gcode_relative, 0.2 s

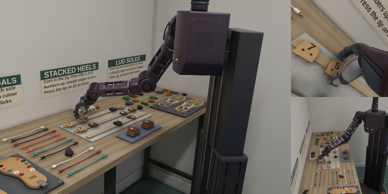R 514 -388 26, 0 0 -100, 69 -72 0, 55, tips 13 5 105, 20 72 105, 6 73 105, -8 34 55, -18 33 50. Base. Camera 363 1028 601, -12 -95 -30, -99 11 5

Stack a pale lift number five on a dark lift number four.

G91 G1 X-0.9 Y0.1 Z-1.2 A0.0 B0.0 C0.0 S46.7
M100 (thumb) 0.1 3.5 0.0
M100 (index) 0.0 -4.5 0.0
M100 (middle) -0.2 -4.6 0.0
